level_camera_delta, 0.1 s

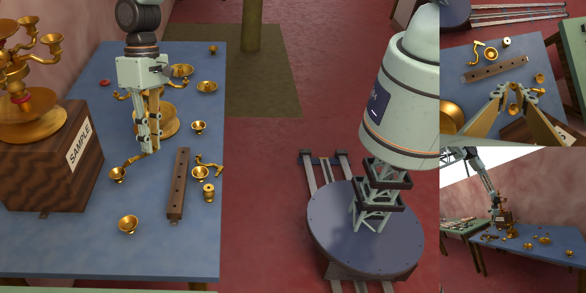R -198 634 719, 1 93 -37, -48 -32 -82, 21. Base. Camera 784, 0 67 74, 100 0 0

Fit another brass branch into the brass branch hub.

R508488513493530491480 B500500500
